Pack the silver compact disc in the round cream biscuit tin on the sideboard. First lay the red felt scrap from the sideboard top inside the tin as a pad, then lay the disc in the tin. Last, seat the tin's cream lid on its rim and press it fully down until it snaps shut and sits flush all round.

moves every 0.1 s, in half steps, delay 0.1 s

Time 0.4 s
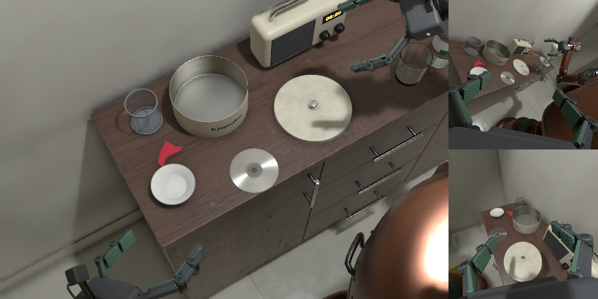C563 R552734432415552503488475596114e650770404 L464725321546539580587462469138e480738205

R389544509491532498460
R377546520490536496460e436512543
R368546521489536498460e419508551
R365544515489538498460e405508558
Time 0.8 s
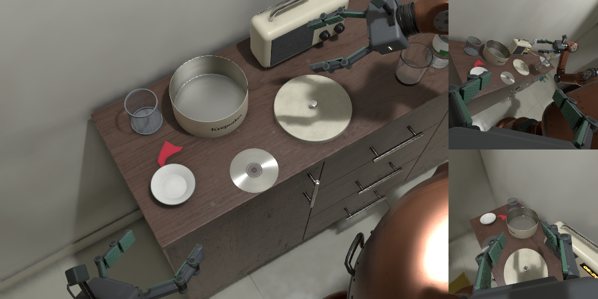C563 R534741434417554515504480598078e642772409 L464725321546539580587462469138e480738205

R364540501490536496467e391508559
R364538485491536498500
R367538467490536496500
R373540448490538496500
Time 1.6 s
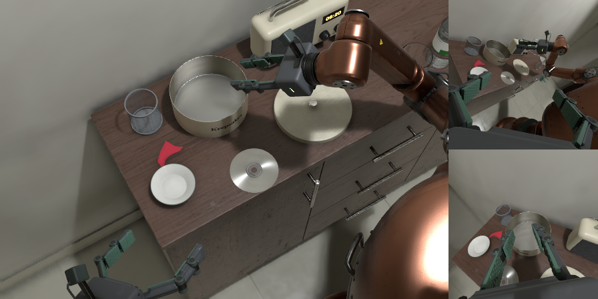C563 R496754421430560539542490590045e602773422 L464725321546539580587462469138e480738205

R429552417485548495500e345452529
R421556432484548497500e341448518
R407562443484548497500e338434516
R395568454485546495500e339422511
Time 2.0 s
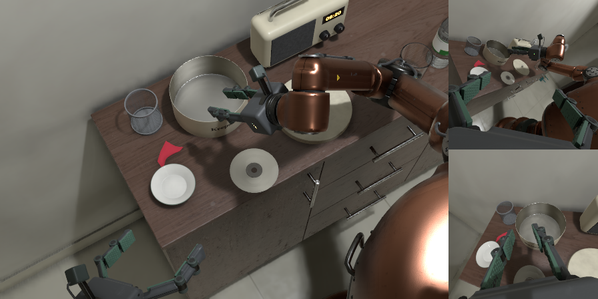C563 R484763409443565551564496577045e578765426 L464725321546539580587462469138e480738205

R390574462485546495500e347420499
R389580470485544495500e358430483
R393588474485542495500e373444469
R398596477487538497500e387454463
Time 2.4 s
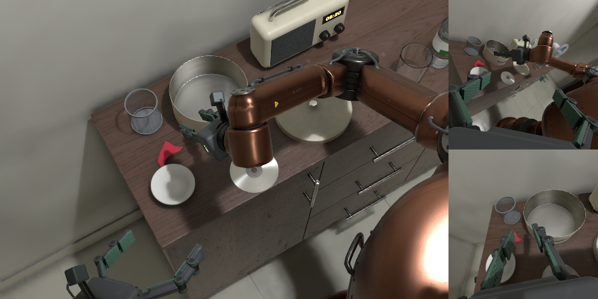C563 R468774404459570559581498559045e555754425 L464725321546539580587462469138e480738205

R411602484489528498500e411460468
R427604492491518498500e437464477
R449596498e462470488
R468586504e479476497
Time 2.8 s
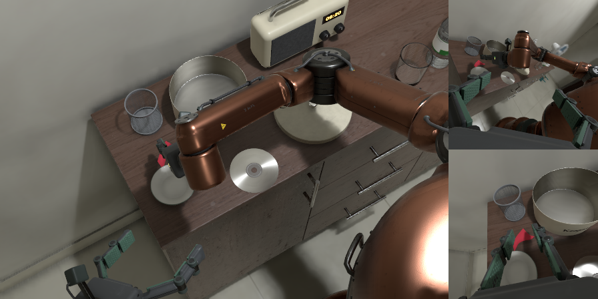C563 R455789403468572561588499547045e542748420 L464725321546539580587462469138e480738205

R482564503e492484503
R492540503e498490506
hold
hold
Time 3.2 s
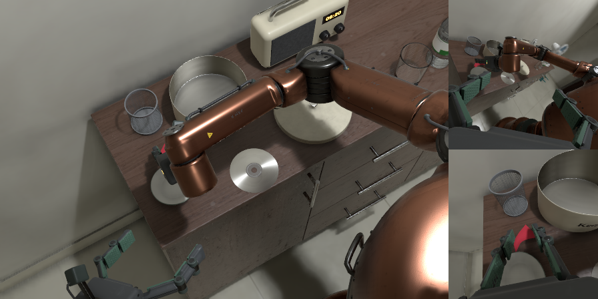C563 R453798403468573561588499548045e541746420 L464725321546539580587462469138e480738205

hold
hold
R499512502499500502500e499492502
R497522503499502502500e495486503
R499530504e492482503
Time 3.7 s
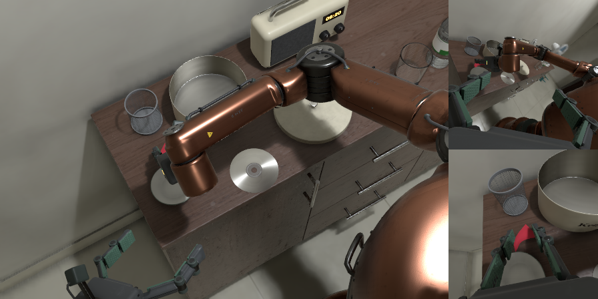C563 R452798403467573560588500548045e541745420 L464725321546539580587462469138e480738205

R499530504e492484503
R499526504e495486503
R500520503e495486503
hold
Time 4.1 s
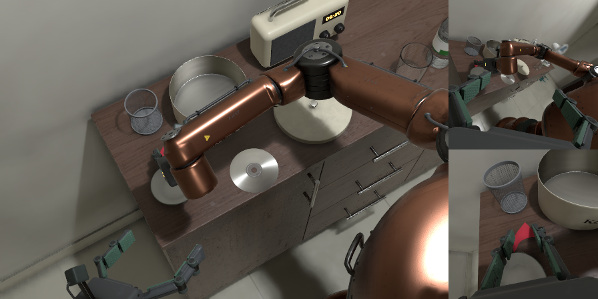C563 R452803404468573560588500547045e539743421 L464725321546539580587462469138e480738205

R500506500
hold
hold
R502506501500500500490
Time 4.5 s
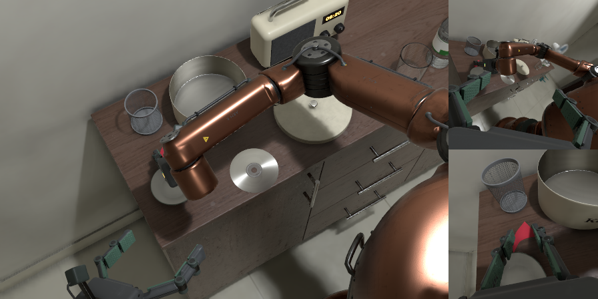C563 R452803404467573560588500547045e539742421 L464725321546539580587462469138e480738205

R502506501500500500490
R500506500500500500490
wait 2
R503506500498500499490
R503506500498500499490
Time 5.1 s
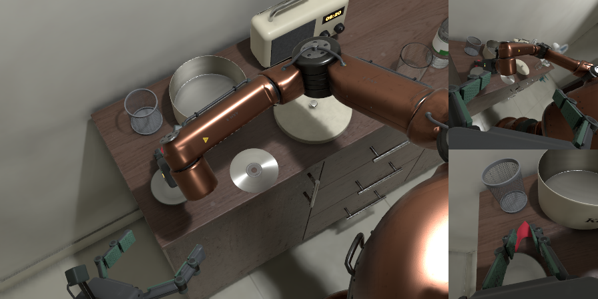C563 R452803404467573561588500547032e539742421 L464725321546539580587462469138e480738205

R503504500498500499490
R503504500498500499490
R502504501500500500490
R502504501500500500491
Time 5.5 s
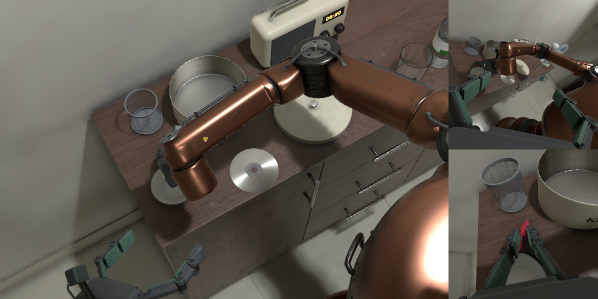C563 R452804404468573560588500547015e539742421 L464725321546539580587462469138e480738205

R502504501500500500492
R501502498500500500495
hold
R501502498
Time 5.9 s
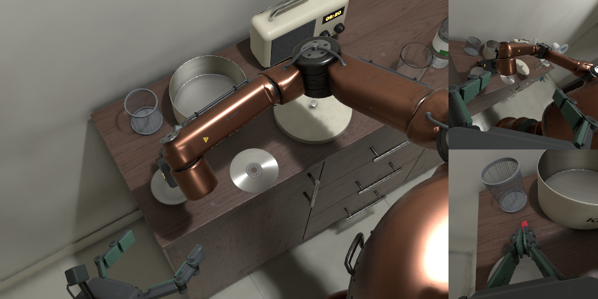C563 R452804404467573560588501547003e539742421 L464725321546539580587462469138e480738205

hold
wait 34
R502498501
R500474500e492468509
R502446501497498500500e484432521
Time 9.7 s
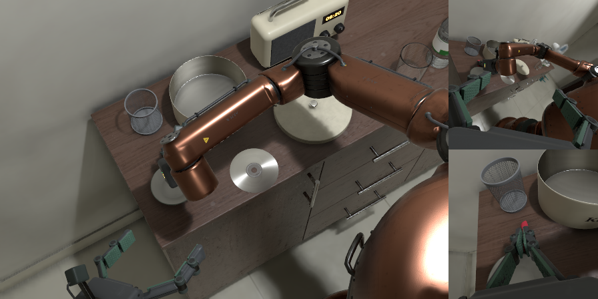C563 R452804404468573560588500547003e539741421 L464725321546539580587462469138e480738205

R502410507496492499500e493400539
R508388515494482495500e514394551
R519376533491472492500
R529374552488466490500
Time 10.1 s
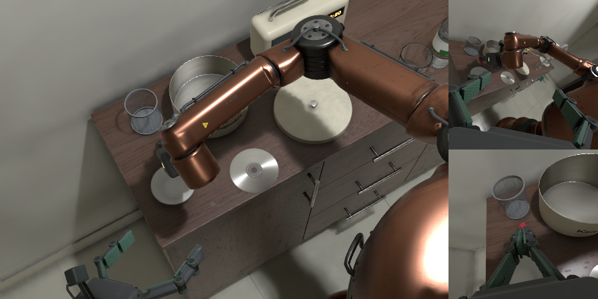C563 R453789406464575556585500553003e540727428 L464725321546539580587462469138e480738205

R544390578486462488500
R554412597486458488500
R565444615486458488500e659434580
R570472624488458490500
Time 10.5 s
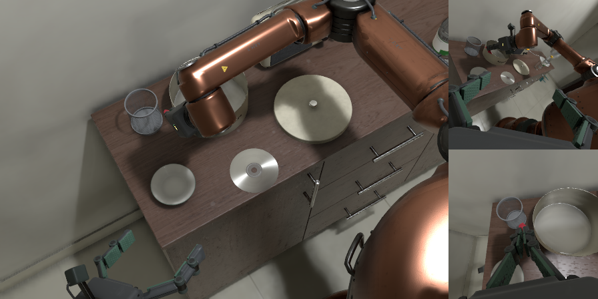C563 R460774419459581543572500570003e558714441 L464725321546539580587462469138e480738205

R568494623489464491500
R562510612492470493500
R549526587494480495500
R534536561
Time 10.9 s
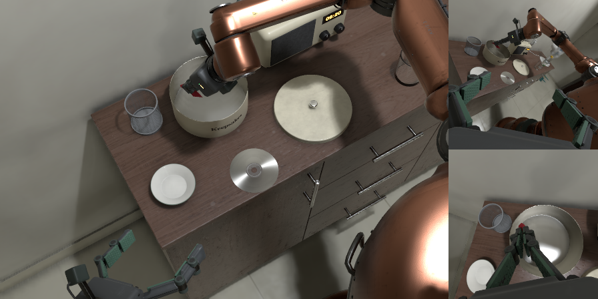C563 R469775436456584531559501581003e579707447 L464725321546539580587462469138e480738205

R522532535
hold
hold
R502502501
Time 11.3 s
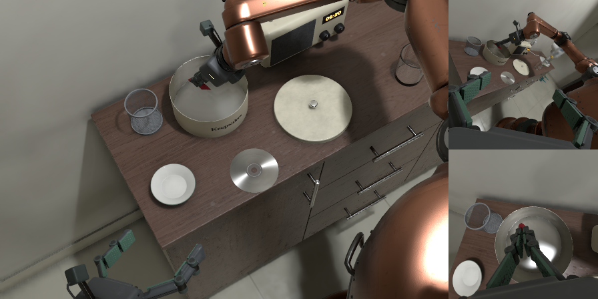C563 R472779441456585530557501582003e582707448 L464725321546539580587462469138e480738205

hold
hold
R500522500
R501546498
R501574498501500498500
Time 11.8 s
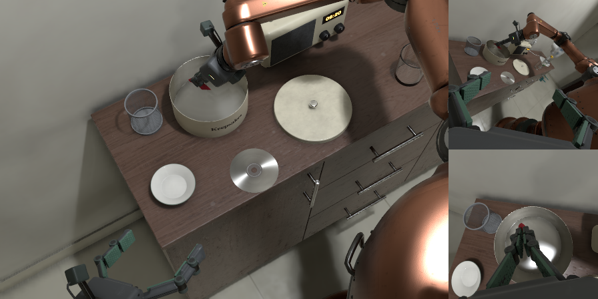C563 R472781441456585530557501582003e582708448 L464725321546539580587462469138e480738205

R500588500
R500592500
R502586501
R502572501502500501500
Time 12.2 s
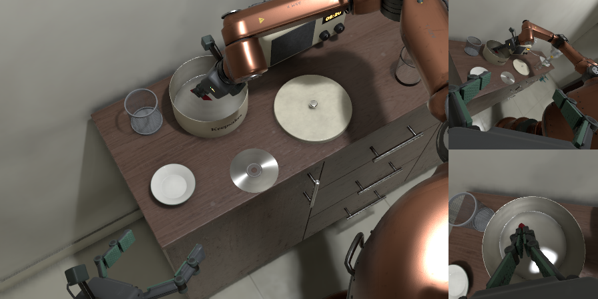C563 R472794441457585530557500582003e580715447 L464725321546539580587462469138e480738205

R502558501502500501540
R501536498502500501540
R501520498500500500540
R501506498500500500540
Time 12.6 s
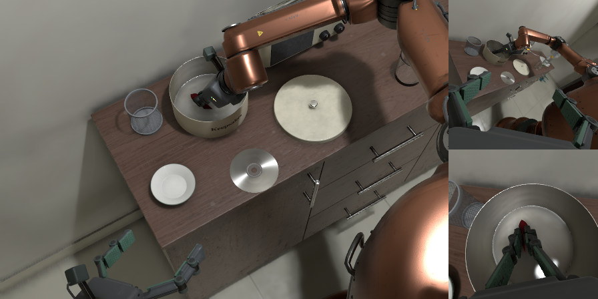C563 R472802441457585531557500582018e580719447 L464725321546539580587462469138e480738205

hold
hold
hold
hold
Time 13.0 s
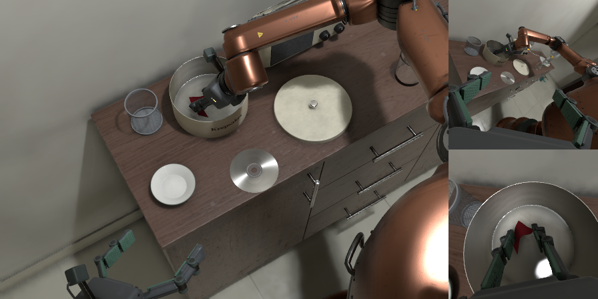C563 R472802441457585531557500582050e580719447 L464725321546539580587462469138e480738205

hold
hold
R500474500497502503500
R502446501493506505480e513466506
R504414498482512511500
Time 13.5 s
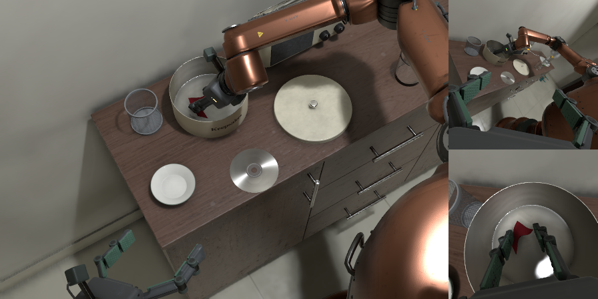C563 R472800441456585530558501581050e580718447 L464725321546539580587462469138e480738205

R508396494474516517500
R517396480469522521500
R526406467465524522500
R536424449463524524500
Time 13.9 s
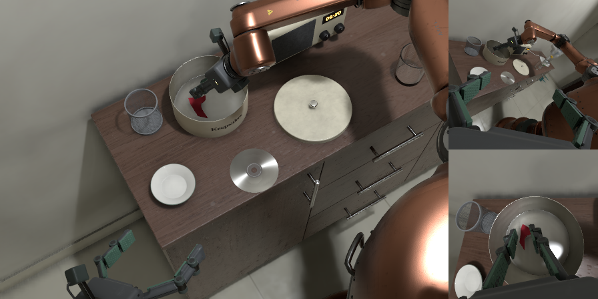C563 R474785439451584523565518574030e588709449 L464725321546539580587462469138e480738205

R542444436463524524500
R550466427463524524500
R553482421463524524500
R554492420462524525500
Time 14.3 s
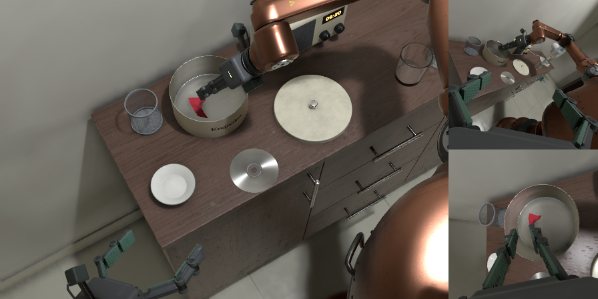C563 R481777429443581514570540559030e598701449 L464725321546539580587462469138e480738205

R554498420462524525500
R555504418461524524500
R555508418462524523500
R556516417462524523500
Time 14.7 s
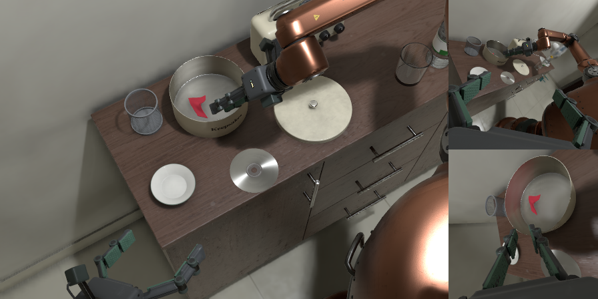C563 R489778417433574507570559540030e606696448 L464725321546539580587462469138e480738205

R555524418463524524500e528494495
R555540418462524523500e525522498
R550554421462524523500e528564501
R542570433463522524500e548614497
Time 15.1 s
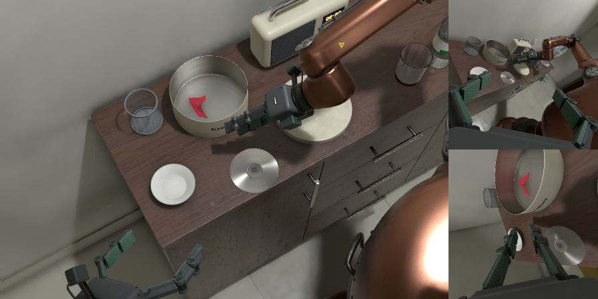C563 R498783404425567502566573519030e610698448 L464725321546539580587462469138e480738205

R533580449468522522500e566652488
R523580467476516516500e568654480
R514570483486512509500e559634475
R508548494e538586480
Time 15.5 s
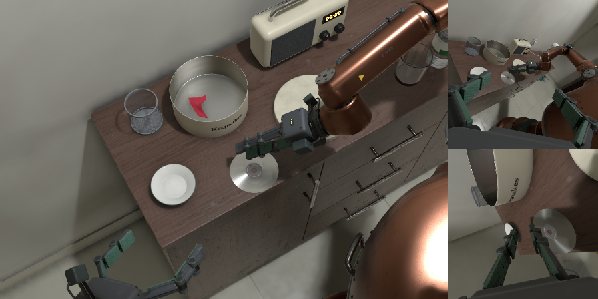C563 R502795398419559500559581502030e619719446 L464725321546539580587462469138e480738205

Re523546488
hold
R501504498
hold
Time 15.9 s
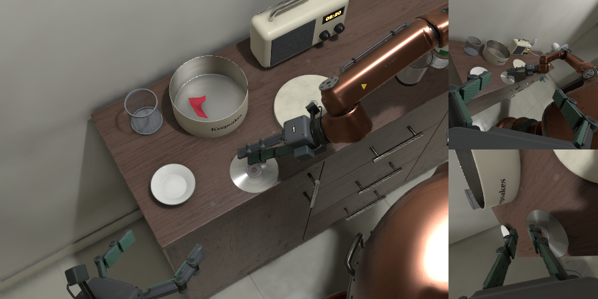C563 R502798398419559500559581501030e622725444 L464725321546539580587462469138e480738205

hold
R498512499e508518497
R498522499497500500500e515538486
R498530499e519550482
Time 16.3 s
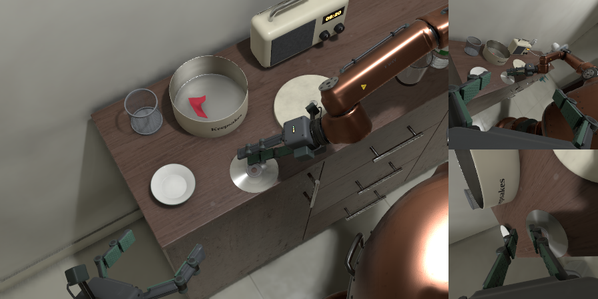C563 R502799397419559500559581500030e623728443 L464725321546539580587462469138e480738205

R498528499e521550481
R505520488e524550478
R513512476e531554474
R523506462e540560466
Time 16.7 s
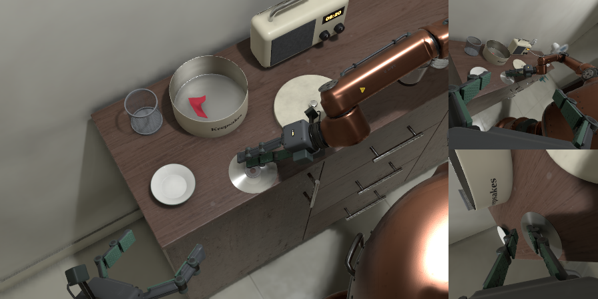C563 R502803396419559500559581500029e626735440 L464725321546539580587462469138e480738205

R529502451e545566457
R530500450e546568453
R525500456e543564453
R516494469e534548464
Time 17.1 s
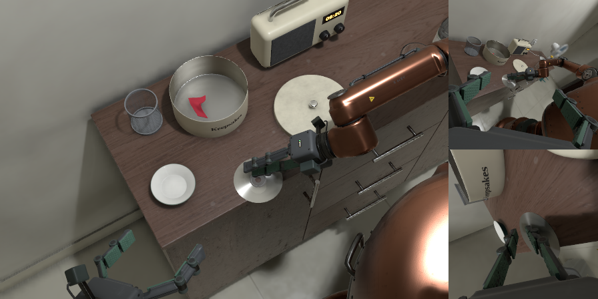C563 R507803389419559500559581500028e633745434 L464725321546539580587462469138e480738205

R509486484e522530474
R504476493e515514486
R501472498e509506492
R500476500e505500497
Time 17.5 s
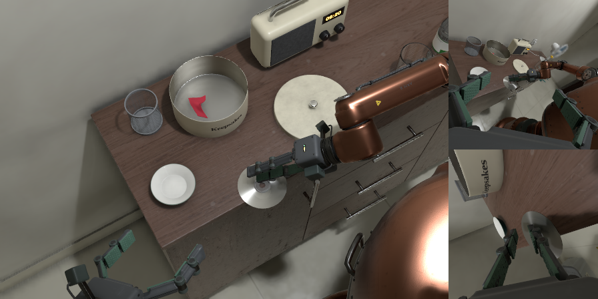C563 R508800387419559500559581500030e636749431 L464725321546539580587462469138e480738205

Re504500498
hold
hold
hold
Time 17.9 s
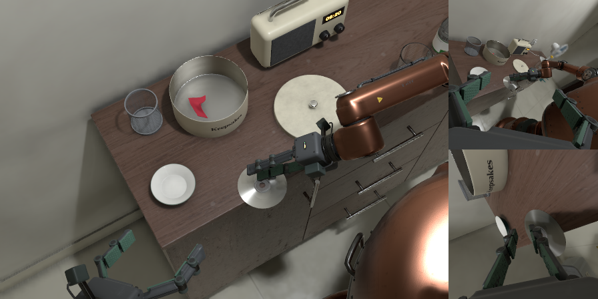C563 R508799387419559500559581500030e637749431 L464725321546539580587462469138e480738205

hold
R520498486502504510500e548536454
R538498475503510521500e600574391
R553498466505514528500e643608317
R556496469505516531500e654608271
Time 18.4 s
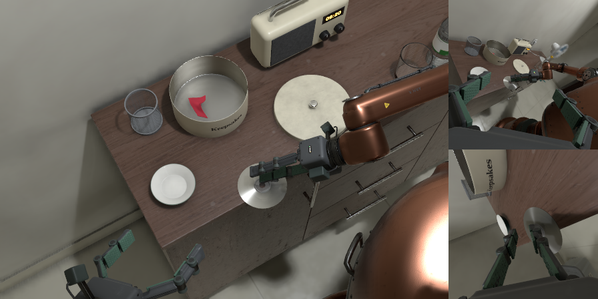C563 R512799384415553502553585498030e647757419 L464725321546539580587461469138e480738205

R555496473506516529500e643586250 L501498498
R558498473507518532500e629552236
R564498469507520538500e613518235
R570504465507524543500e593490252
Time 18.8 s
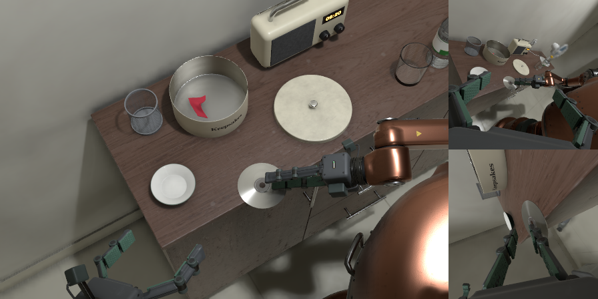C563 R520798379408538511538592497030e668768382 L464725321546539580587462469138e480738205

R570512462510526546500
R557534470509526548500
R541554477510524546500e499506391
R508560491507520541500e465538449
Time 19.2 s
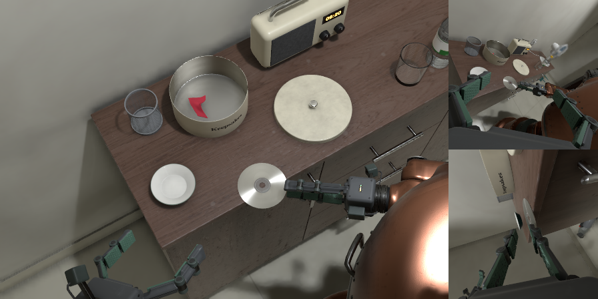C563 R529802375404515525514599498030e676765352 L464725321546539580587462469138e480738205

R475552505507516532500e444560491
R453534515e440564517
R447518518e448552529
R460506513
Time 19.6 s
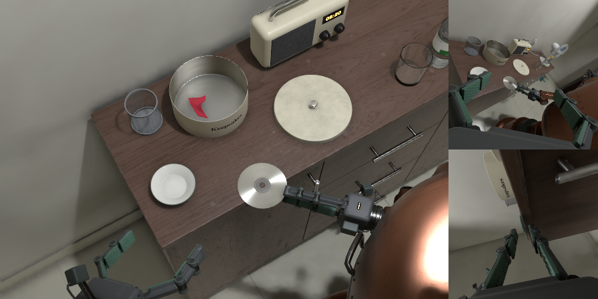C563 R525809375405500531500600500030e668774352 L464725321546539580587462469138e480738205

R477500509
R490500505500500500500
R497500503500500500470
R500500500
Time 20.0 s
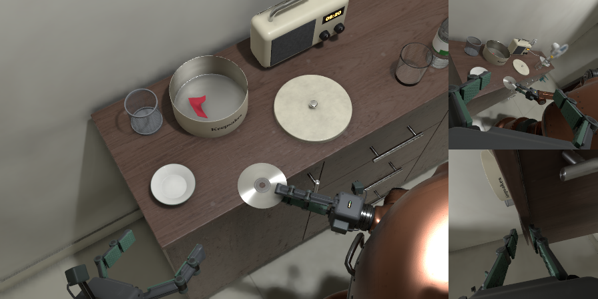C563 R522809377405500532500600500030e666776354 L464725321546539580587462469138e480738205

hold
hold
hold
R500500500
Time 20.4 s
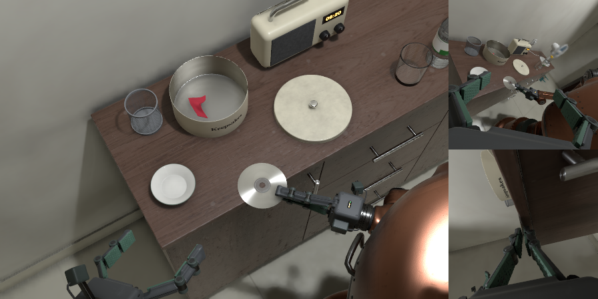C563 R522809377405500532500600500001e666776354 L464725321546539580587462469138e480738205

hold
hold
hold
hold
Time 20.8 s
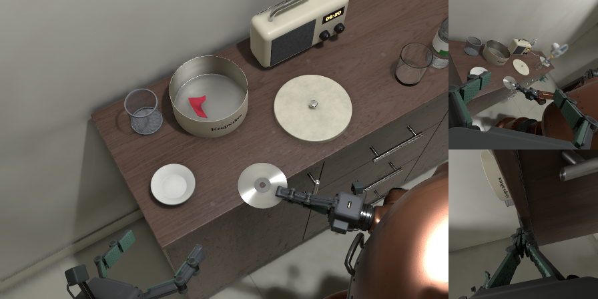C563 R522809377405500532500600500000e666776354 L464725321546539580587462469138e480738205

hold
hold
R500480500
R499458502e511492509
R496430507498500496500e518484507
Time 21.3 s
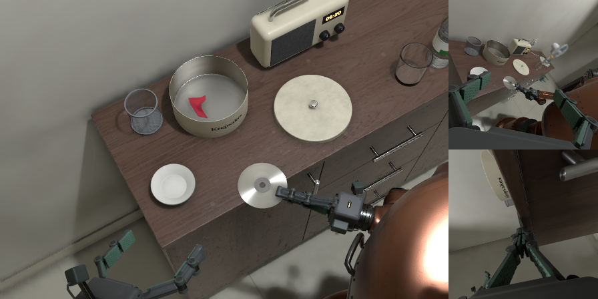C563 R522808377405500532500600500000e666776354 L464725321546539580587462469138e480738205

R493412515496498489500
R484394528494496482500
R473384540494496476500
R457386555493496475500
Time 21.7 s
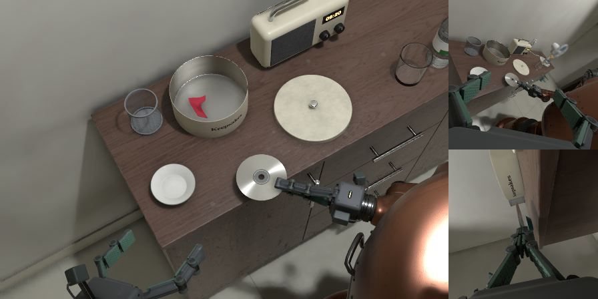C563 R520795379405507531507600498000e668774350 L464725321546539580587462469138e480738205

R444396571494496473500e384580402
R432416584494496473500e340606449
R429432594492496472500e314614513
R431444601491496468500e300608578
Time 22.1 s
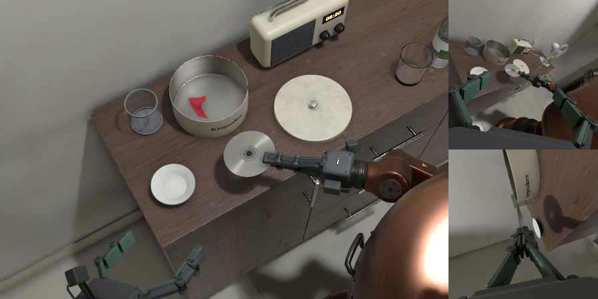C563 R511780390406520527520598496000e649788341 L464725321546539580587462469138e480738205

R436448604489496461500e299588643
R441452602487496457500e304556701
R445454603488496453500e309520732
R439458606490496454500
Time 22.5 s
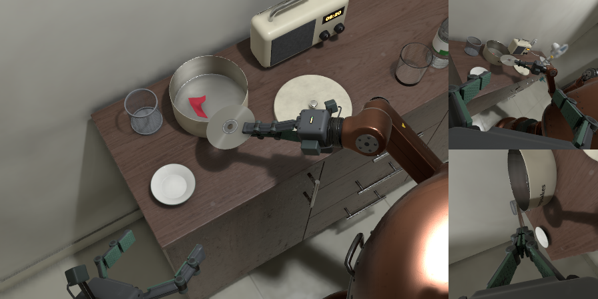C563 R501772405411539522538592491000e620799366 L464725321545539580587462469138e480738205

R431458610490496457500
R423462610490496460500
R420466611490496462500
R424472603492496467500e389408650
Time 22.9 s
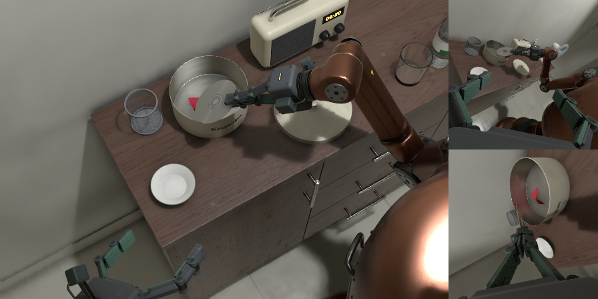C563 R490766422422560517558580488000e593792396 L464725321545539580587462469138e480738205

R429482594494498473500e418412625
R441500574497498482500e451434584
R456516554498500490500
R471520530
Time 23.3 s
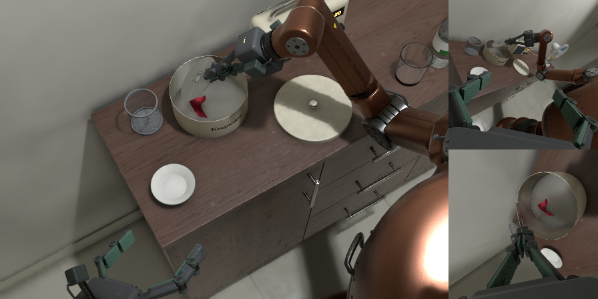C563 R479764436431571513570570486000e582780412 L464725321546539580587462469138e480738205

hold
hold
hold
R500502500
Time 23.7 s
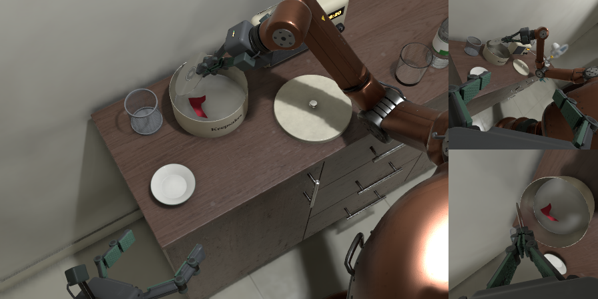C563 R476766439432572513570570486000e581780412 L464725321546539580587462469138e480738205

hold
R500504500
R500518500
R497538500
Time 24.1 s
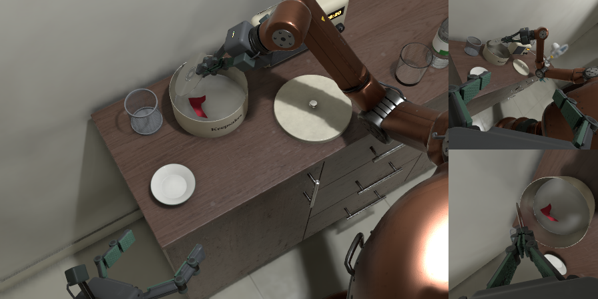C563 R476767439432572513570570486000e582780412 L464725321546539580587462469138e480738205

R494560500
R494576500
R493580502
R494578500
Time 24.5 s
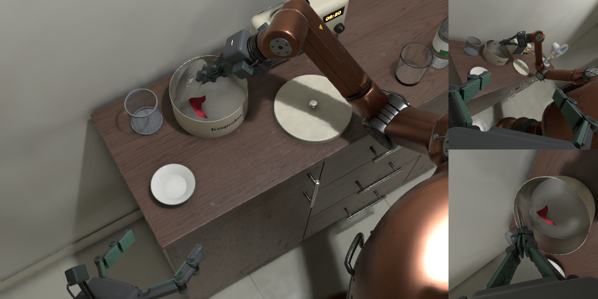C563 R475777439432572513570570486000e585784408 L464725321546539580587462469138e480738205

R494568500
R496556499
R497540500
R497524500501498498510
